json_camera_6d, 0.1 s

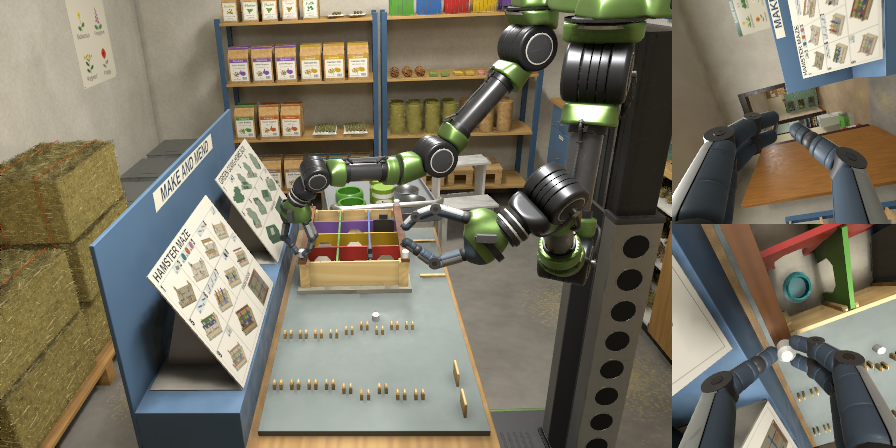R -100 73 1570, 10 93 36, 95 1 -31, 11, tips 0 -14 145, 12 14 146, -12 14 146. L 123 17 908, -99 -3 17, -1 100 8, 12, tips 0 15 145, 12 -14 147, -12 -14 147. Base. Camera 1710, -4 -91 -40
{"right": {"position": [-0.100, 0.073, 1.570], "rotation": [0.291, -0.374, 0.880, 0.951, 0.013, -0.309], "gripper": 0.011, "thumb": [0.000, -0.014, 0.145], "index": [0.012, 0.014, 0.146], "middle": [-0.012, 0.014, 0.146]}, "left": {"position": [0.123, 0.017, 0.908], "rotation": [0.169, -0.080, 0.982, -0.012, 0.996, 0.084], "gripper": 0.012, "thumb": [0.000, 0.015, 0.145], "index": [0.012, -0.014, 0.147], "middle": [-0.012, -0.014, 0.147]}, "base": [0.000, 0.000, 0.000]}

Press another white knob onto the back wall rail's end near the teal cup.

{"right": {"position": [-0.101, 0.079, 1.573], "rotation": [0.291, -0.375, 0.880, 0.951, 0.014, -0.309], "gripper": 0.000, "thumb": [0.000, -0.008, 0.142], "index": [0.012, 0.008, 0.144], "middle": [-0.012, 0.009, 0.145]}, "left": {"position": [0.123, 0.017, 0.908], "rotation": [0.169, -0.082, 0.982, -0.013, 0.996, 0.085], "gripper": 0.012, "thumb": [0.000, 0.014, 0.145], "index": [0.012, -0.014, 0.147], "middle": [-0.012, -0.015, 0.146]}, "base": [0.000, 0.000, 0.000]}
